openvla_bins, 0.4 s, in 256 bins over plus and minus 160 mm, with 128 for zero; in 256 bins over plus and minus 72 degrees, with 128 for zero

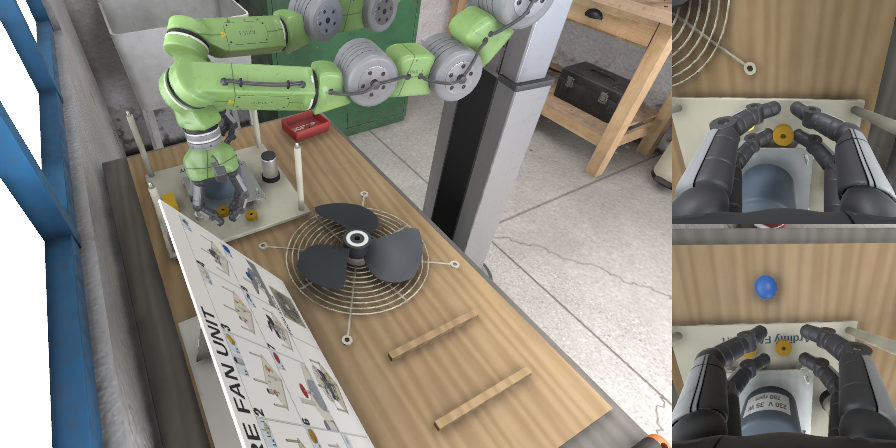R -294 -205 1004, -4 59 81, 89 -36 30, 35, tips 18 -26 147, 18 26 147, -18 25 147, -18 -25 147. L -221 -22 827, 7 81 58, -89 31 -33, 9, tips 18 14 146, 18 -11 145, -18 -19 147, -18 18 147. Base. Camera 630, 1 -72 -69

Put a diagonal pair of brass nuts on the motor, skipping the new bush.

128 134 133 127 128 128 71 128 128 128 128 128 128 128 128 128 128 128 128 101 104 120 128 147 147 42 128 129 128 128 127 127 128 128 128 128 128 128 128 128 128
